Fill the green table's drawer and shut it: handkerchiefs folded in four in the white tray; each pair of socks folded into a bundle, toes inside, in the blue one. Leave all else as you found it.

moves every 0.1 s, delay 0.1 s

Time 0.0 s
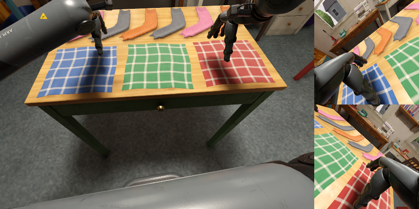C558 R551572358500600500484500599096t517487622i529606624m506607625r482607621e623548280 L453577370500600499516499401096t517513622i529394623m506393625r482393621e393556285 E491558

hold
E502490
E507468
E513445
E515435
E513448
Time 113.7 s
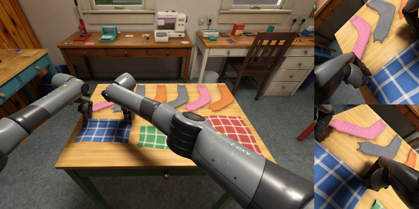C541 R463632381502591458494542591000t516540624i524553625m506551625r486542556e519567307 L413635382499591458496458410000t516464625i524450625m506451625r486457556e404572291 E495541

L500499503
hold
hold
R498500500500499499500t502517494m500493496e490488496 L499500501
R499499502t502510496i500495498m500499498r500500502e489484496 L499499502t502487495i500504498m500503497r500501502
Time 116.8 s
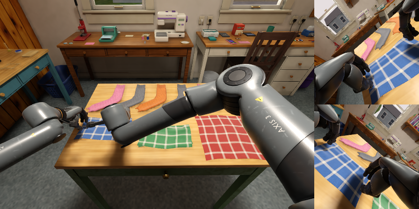C541 R462625362499599512492488599026t517526624i525568625m506568624r487540566e548545320 L414628365501599513495513401026t517474624i525432625m506432624r487460567e379573251 E495541

R499504491505500500500 L501504492505500499500e499502487
R499506496 L500507496502500500500e500501495
R500508500 L500508500
R500511500500500500500 L500510501
R500510500 L500510500
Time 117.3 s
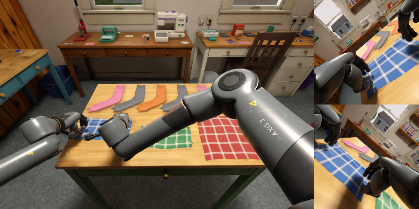C541 R461629358498598520492480598026t517526624i525568625m506568624r487540566e547549319 L415631361501598521494521402026t517474624i525432625m506432624r487460567e378576245 E495541

R500510500 L500511499
R501509500 L500510500
R501508500 L500508500
R500505498 L500505498
R500502496 L500502495
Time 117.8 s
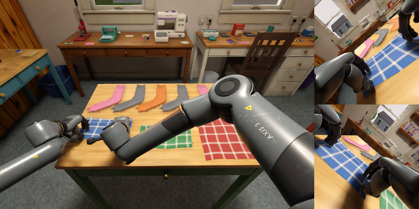C541 R461634358498598521492479597026t517526624i525568625m506568624r487540566e546551319 L415636361501598521494521402026t517474624i525432625m506432624r487460567e379578245 E495541

R500500493 L500502492
R500500492 L500501490
R500500491e499497500 L500501489
R500500490e498496500 L500501489t499503501
R500500490 L500501489
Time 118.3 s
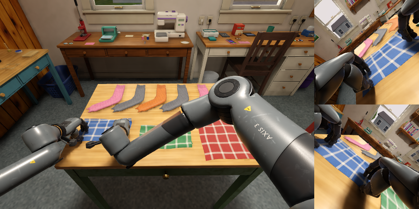C541 R461634354498598521492479597026t517526624i525568625m506568624r487540566e546551319 L415636357501598521495521402024t517472623i525432625m506432624r487460567e378577240 E495541

R500500491 L500501488
R500500492 L500502489
R500500493 L501502491t500504500
R500500495 L500502494
Lt500505500
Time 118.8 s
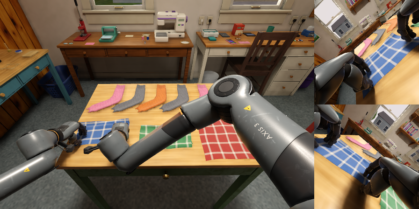C541 R461634350498598521492479597026t517526624i525568625m506568624r487540566e546551319 L415636352501598521495521402023t517472623i525432625m506432624r487460567e378576237 E495541

Lt500505501
hold
hold
R500495500 L500498499t500505501
R499487500 L500493499
R500482500 L500488500
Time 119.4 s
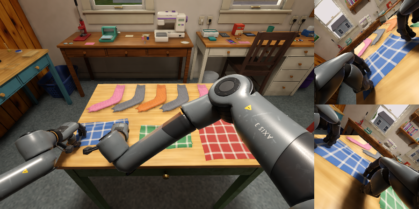C541 R461632349498598521491479597026t517526624i525568625m506568624r487540566e546550319 L415635351501598520495521402028t517477624i525432625m506432624r487460567e377575236 E495541

R501481500 L500485500t500498500
R502483500499499500500e504487500 L501484500t500497500e498493499
R502485500498499500500 L501486500499500500500e497488502
R505487501497499500500 L502488499498500500500e496484504
R508487501497499499500 L503487499497499500500
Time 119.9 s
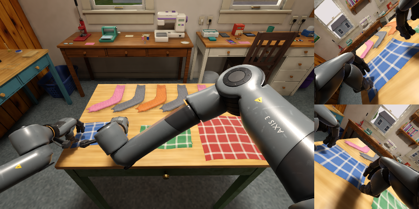C541 R462624349498598519491481598026t517526624i525568625m506568624r487540566e548545320 L415628351501598520495520402026t517475624i525432625m506432624r487460567e376571236 E495541

R512486500497498499500 L506487499497499500500
R515487499497498500500 L508487498497499500500
R519488499497499500500 L511487496496499500500
R523488500497499499500e525487498 L513487495496499500500
R528489500497498499500e529486496 L516488495497499500500
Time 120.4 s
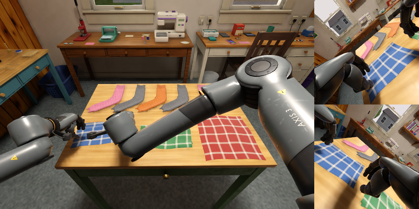C541 R472617349499599513488487598026t517526624i525568625m506568624r487540566e560538319 L420621349501599513497513401026t517475624i525432625m506432624r487460567e375565240 E495541

R531490499497498500500e532488494 L518489495497499501500
R534491499497499500500e535487491 L520490494496499501500
R537492499497499499500 L522490493496499500500
R540494499497499499500 L523492492496499500500
R541494499497498499500 L523493492497499500500
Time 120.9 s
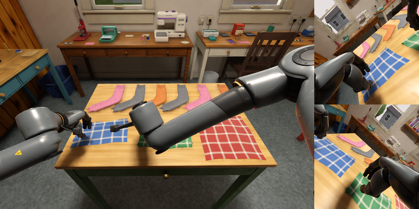C541 R488612348499600508485492599026t517526624i525568625m506568624r487540566e575533316 L429615346501600508499508400026t517475624i525432625m506432624r487460567e375565243 E495541

R542496499497498499500e539490480 L525494493497500500500
R542497498497499499500e537491478 L525495493497500500500
R540498498497499499500e534493477 L524497492497499500500
R539499499497499500500e532495475 L522498492498499500500
R536499499 L521499493498499500500
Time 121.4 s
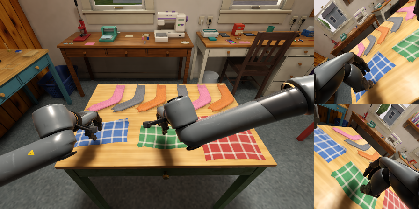C541 R512611347499600502482498598026t517526624i525568625m506568624r487540566e599528302 L444613342500600502500502400026t517475624i525432625m506432624r487460567e378571252 E495541

R533499499498500499500 L519499494498499500500
R523500499 L513499496
L506500499
R501500500
L499500500
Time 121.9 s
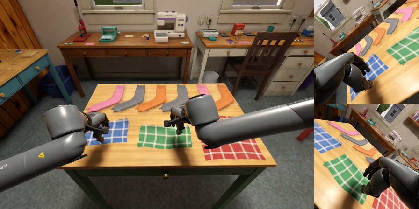C541 R521611347500600500482500598026t517526624i525568625m506568624r487540566e606528295 L449613340500600500501500400026t517475624i525432625m506432624r487460567e380574255 E495541

R500499501500500500500
B505500496
R500500500 B518500486
B531499476
B537499471
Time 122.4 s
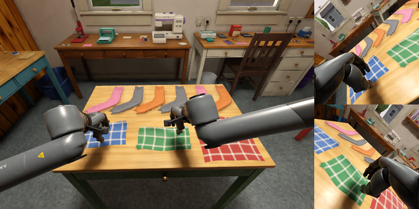C541 R521610348500600501482499598026t517526624i525568625m506568624r487540566e606528296 L449612341500600501501501400026t517475624i525432625m506432624r487460567e380574254 E495541

R502503504 L501503505 B531499476
L501500500 B516500488
R500496494
R498495492
L499497495
